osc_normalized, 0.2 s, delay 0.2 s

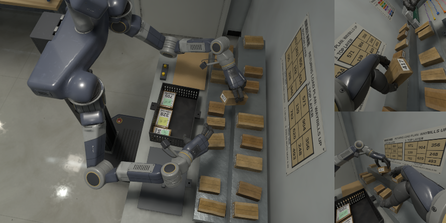R 492 -196 324, -8 77 -63, 82 41 41, 86, tips 15 -4 124, 24 97 125, 6 97 126, -10 41 66, -21 39 59. L 645 34 292, 33 -13 -94, -46 85 -28, 52, tips 15 -14 124, 24 -81 125, 6 -80 125, -10 -43 56, -22 -42 51. Base. Camera 448 -649 1312, -8 47 -88, 98 18 0

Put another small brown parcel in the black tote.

[-0.008, 0.089, 0.009, 0.207, 0.058, -0.031, -0.78, 0.000, 0.000, 0.000, 0.000, 0.000, 0.000, 0.000, 0.000, 0.000, 0.000, 0.000, 0.000, 0.000, 0.000, 0.000, -0.134, -0.036, 0.058, -0.163, 0.096, 0.132, 0.23, 0.000, 0.000, 0.000, 0.000, 0.000, 0.000, -0.004, 0.006, -0.007, 0.000, 0.000, 0.000, 0.000, 0.000, 0.000, 0.000, 0.000, 0.000]
